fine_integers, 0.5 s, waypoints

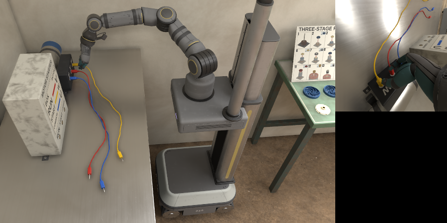R 600 -173 76, 52 -37 -77, 4 91 -41, 17, tips 13 19 104, 13 62 105, 6 37 56. Base. Camera 357 981 943, -11 -68 -73, -99 12 4
59990,-17295,7644,-995,25364,-5633,1743,1323,1906,10428,1298,6161,10505,557,3657,5601,0,0,0

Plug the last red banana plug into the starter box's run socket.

56894,-1768,9146,6026,28450,-2073,2670,1322,1181,10463,1297,6595,10553,558,3639,6200,8,-2,0
